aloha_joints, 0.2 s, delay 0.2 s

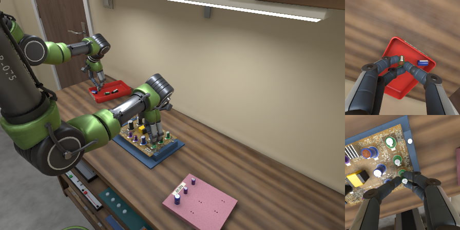R joints -7 2 91 33 -80 109, 488 -121 855, -2 -8 -100, -24 -97 8, 2, tips 0 -10 144, 12 10 146, -12 9 146. L joints 14 26 59 -37 -86 -86, 586 404 858, 1 -5 -100, -25 97 -5, 0, tips 0 10 144, 12 -15 147, -12 1 143. Torso joints 737. Base. Camera 38 -633 1415, 61 56 -56, 68 -73 1
[0.238, 0.447, 1.023, -0.648, -1.496, -1.499, 0.00, 0.000, 0.010, 0.144, 0.012, -0.015, 0.147, -0.012, 0.001, 0.143, -0.125, 0.037, 1.581, 0.578, -1.397, 1.902, 0.02, 0.000, -0.010, 0.144, 0.012, 0.010, 0.146, -0.012, 0.009, 0.146, 0.737, 0.000, 0.000, 0.000]

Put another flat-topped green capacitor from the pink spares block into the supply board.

[0.237, 0.445, 1.012, -0.648, -1.486, -1.490, 0.00, 0.000, 0.003, 0.142, 0.012, 0.000, 0.141, -0.012, 0.002, 0.143, -0.135, 0.050, 1.564, 0.556, -1.403, 1.918, 0.00, 0.000, 0.000, 0.140, 0.012, 0.002, 0.143, -0.012, 0.000, 0.143, 0.737, 0.000, 0.000, 0.000]
